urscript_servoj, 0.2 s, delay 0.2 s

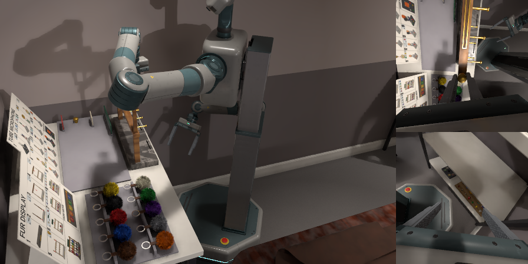R joints -32 10 -14 125 -150 69 -68, 261 -65 641, 24 54 -80, 96 -22 14, 128. L joints 119 68 -92 140 -64 97 -149, 360 314 1137, 0 0 -100, -68 -73 0, 27. Torso joints 731. Base. Camera -170 1527 1828, 17 -82 -54, -97 -23 5
servoj([-0.5545, 0.1725, -0.2439, 2.1842, -2.6224, 1.1980, -1.1812]) # right
rq_move(0) # right
servoj([2.0789, 1.1828, -1.6020, 2.4486, -1.1113, 1.7005, -2.6020]) # left
rq_move(201) # left
set_torso([0.731])
set_base([0.000, 0.000, 0.0000])

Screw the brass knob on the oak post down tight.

servoj([2.0776, 1.1858, -1.6012, 2.4469, -1.1113, 1.7020, -2.6150]) # left
rq_move(172) # left
set_base([0.000, 0.000, 0.0001])
